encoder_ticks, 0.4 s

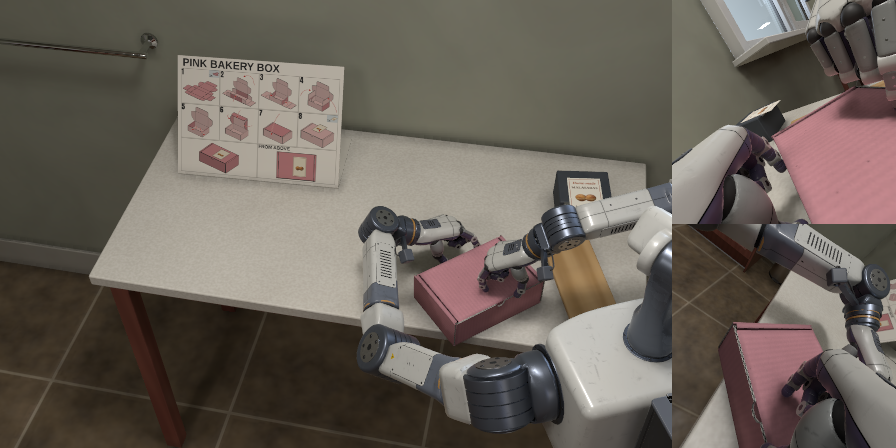R joints 89 26 -99 111 66 -51 34, 462 54 90, -1 -2 -100, 49 87 -2, 32, tips 14 14 124, 15 80 125, 6 43 74, -10 40 66, -21 39 60. L joints 49 21 -33 57 102 -82 -69, 610 85 46, -14 -49 -86, -12 87 -47, 34, tips 15 -13 124, 15 -80 125, 6 -43 74, -10 -41 66, -21 -39 60. Torso joints 644. Camera -640 586 1540, 69 -12 -72, -22 -97 -5
3057,2341,927,3316,2804,1472,2433,32,14,14,124,15,80,125,6,43,74,-10,40,66,-21,39,60,2611,2282,1674,2693,3212,1112,1264,34,15,-13,124,15,-80,125,6,-43,74,-10,-41,66,-21,-39,60,644

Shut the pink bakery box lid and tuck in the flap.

3050,2338,928,3311,2804,1467,2430,32,15,13,124,15,79,125,6,43,74,-10,40,66,-21,39,60,2612,2285,1667,2691,3218,1116,1260,34,15,-13,125,15,-80,126,6,-43,74,-10,-41,66,-21,-39,60,646
